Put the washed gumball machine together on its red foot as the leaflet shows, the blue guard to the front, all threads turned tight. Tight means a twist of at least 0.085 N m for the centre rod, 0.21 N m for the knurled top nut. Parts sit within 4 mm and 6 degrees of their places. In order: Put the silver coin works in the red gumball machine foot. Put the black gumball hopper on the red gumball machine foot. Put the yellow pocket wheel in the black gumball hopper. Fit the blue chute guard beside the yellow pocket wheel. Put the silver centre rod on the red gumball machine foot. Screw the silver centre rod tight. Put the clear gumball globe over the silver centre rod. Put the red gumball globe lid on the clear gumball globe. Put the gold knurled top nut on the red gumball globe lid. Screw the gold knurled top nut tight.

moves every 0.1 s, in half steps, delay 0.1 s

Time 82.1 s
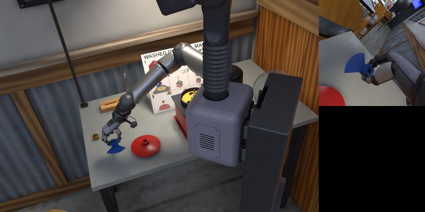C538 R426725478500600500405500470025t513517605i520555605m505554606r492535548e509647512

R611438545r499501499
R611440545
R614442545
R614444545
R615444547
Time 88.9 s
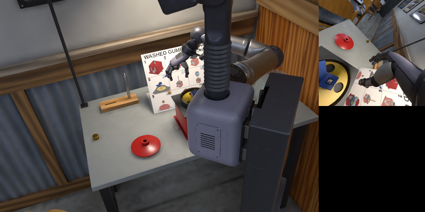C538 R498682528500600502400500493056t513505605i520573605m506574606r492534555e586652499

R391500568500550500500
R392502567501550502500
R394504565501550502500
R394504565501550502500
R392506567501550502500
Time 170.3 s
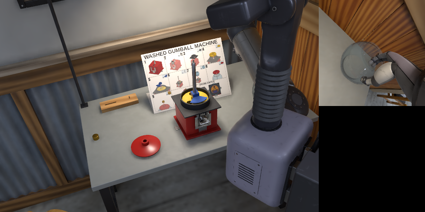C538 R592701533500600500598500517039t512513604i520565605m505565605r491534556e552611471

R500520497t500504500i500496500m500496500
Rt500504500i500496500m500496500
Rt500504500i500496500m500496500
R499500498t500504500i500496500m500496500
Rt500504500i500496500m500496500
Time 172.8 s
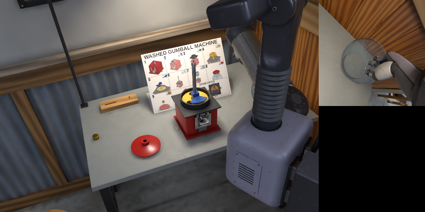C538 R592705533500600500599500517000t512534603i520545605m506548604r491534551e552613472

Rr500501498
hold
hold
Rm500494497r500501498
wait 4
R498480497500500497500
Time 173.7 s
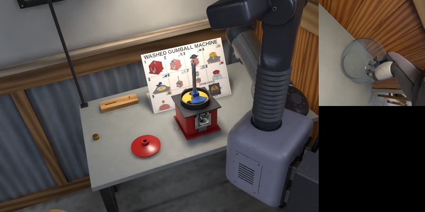C538 R592705533500600500598500517000t512534603i520545605m505548605r491536547e552613472

R498462497502498493500
R498436497503496490500t503514495m499493496r500501500
R499416496503496490500t504516493i498490496m499492495
R499392496501494492500t504518492i497488495m499491494e500440464
R498374497502492493500t505519491m500490494e509430457
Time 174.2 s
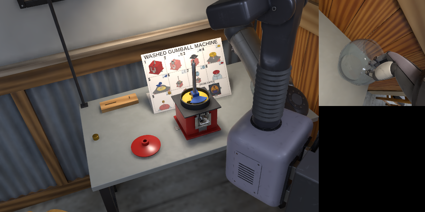C538 R592695533504600501598496519000t512534603i520546605m505548605r491536547e549609469

R492364499501488494500i497488495
R482360499502488496500
R463364498502486496500
R443370499502486496500
R423380502501484494500t503518492i499487494
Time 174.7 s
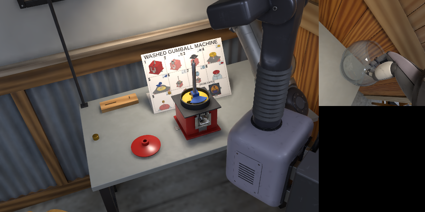C538 R588668533506600502596494527000t513535603i518546605m506547604r491537547e551594459

R407390504501484494500
R394402504501482494500
R387412505502482496500
R382420501502482496500
R379424498502482496500
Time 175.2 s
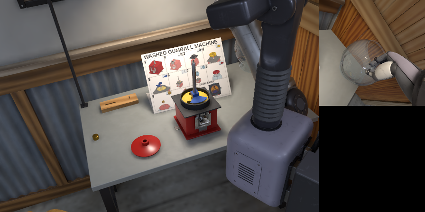C538 R568647535508600503592491539000t513534603i518545605m506547604r491537547e546589449

R377426489503480495500e471498477
R378424481503480495500e472498474
R384422469503480495500
R388422458502480496500
R392422447502480496500
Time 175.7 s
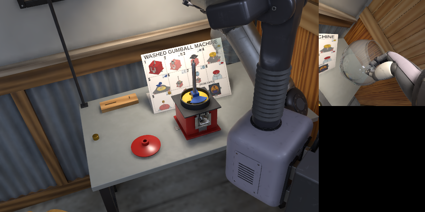C538 R543632532511599506585488551000t513534603i518545605m506547604r491537547e539589444

R397422436503480498500t502518492i499489495m498490494
R404422426505480496500
R409426416505480496500
R412434407503482495500
R415450401502482496500e488486433
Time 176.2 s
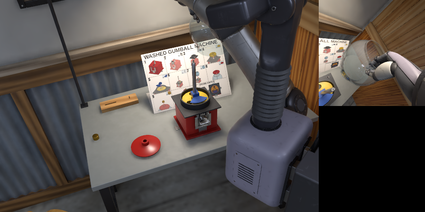C538 R522617519512599510576485563000t512535603i518545604m504547604r491537547e534586433

R418486402502482496500e502482435
R424526407503482498500e513478442
R438572421503484498500e518480455
R452602439503484498500e521484476
R467622458503484498500e522488498
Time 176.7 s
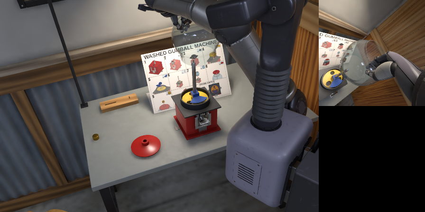C538 R506620500512598513567483572000t512534603i518545604m504547604r491537547e534583420

R477632470503486498500e520492520
R486634478503486498500e509500531
R489630483503488498500e501506540
R493618488502490499500e487514533
R495604491502492499500e477518523
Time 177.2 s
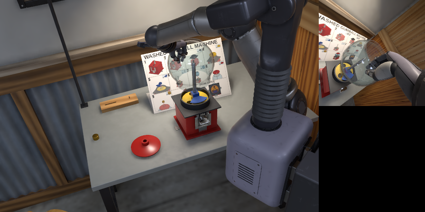C538 R502648495512598515559480578000t512534603i518545604m504547604r491537547e537582423

R498584494502494499500e473520511
R501564494502494499500e474518505
R502536496e484512502
R502516496
hold
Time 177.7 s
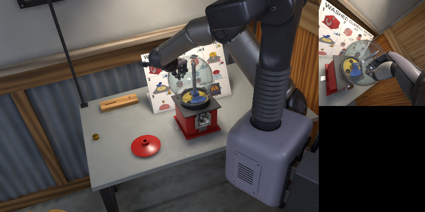C538 R501664495512598516556480580000t512534603i518545604m504547604r491537547e533585427

Ri499489496
hold
R499496498503500498500
hold
hold
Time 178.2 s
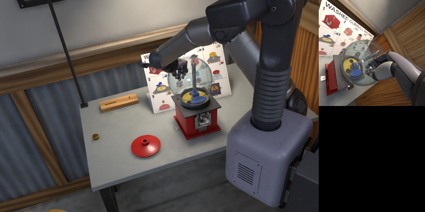C538 R501664495512598516556480580000t512534603i520546605m504547604r491537547e532585427

hold
R505496496503500500500
R509496498506500501500e508494501
R512498499507500502500e511492504
R512502499507500502500e512494509
R509506498507500502500e507498505
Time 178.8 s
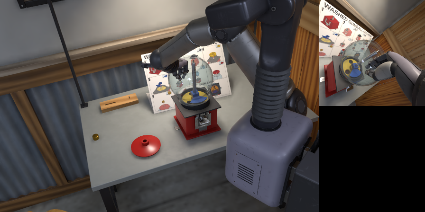C538 R502664495512598518556479580000t512534603i520546605m504547604r491537547e533585427

R506508498e501502504
R504508499e497502502
R504506502t504517493m500489493e495502504
R507504505e497502502
R506500508e500502503
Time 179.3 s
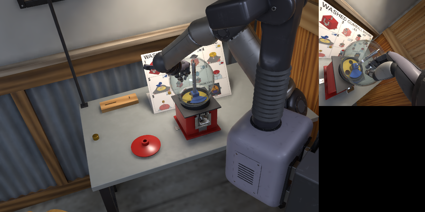C538 R503666496510597520556478580000t512534603i520546605m504547604r491537547e534585428

R509498508500500500500e502502506
R507498509498500501500e506500508
R510498510497500502500e509498511
R509498511495500504500e512496516
R510498510494500505500e515496516
